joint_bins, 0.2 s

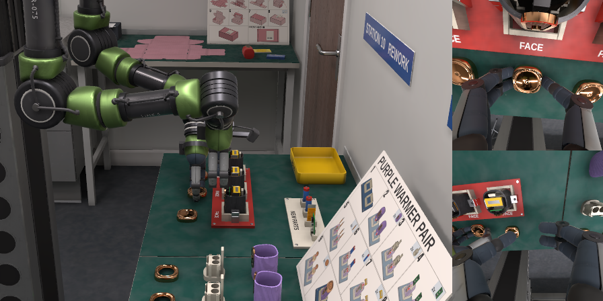R joints 5 -10 110 43 -101 93, 394 -170 128, 0 3 -100, 1 -100 -3, 33, tips 0 -26 130, 12 24 131, -12 24 131. L joints -30 -12 93 37 -64 109, 337 5 16, 0 2 -100, 1 -100 -2, 41, tips 0 29 144, 12 -29 146, -12 -29 146. Torso joints 741. Base. Camera 410 -1378 706, 0 92 -39, 100 1 1

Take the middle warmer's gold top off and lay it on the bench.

128 128 128 128 128 128 67 128 128 128 128 128 128 128 128 128 128 128 128 128 128 128 95 128 156 138 128 104 136 128 104 136 128 128 128 128
